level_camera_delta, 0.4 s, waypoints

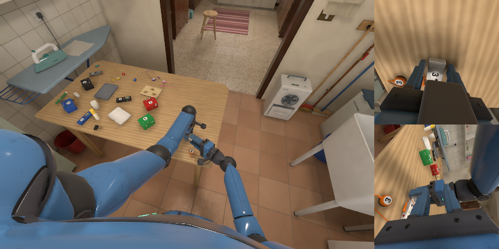R 31 724 418, -70 17 69, -4 -98 20, 34. L 9 841 520, 0 100 0, 45 0 89, 52. Base. Camera 863, 0 81 58, 100 0 0

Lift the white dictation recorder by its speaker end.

R501500499500500500500 L500507501500500500460 B500500500
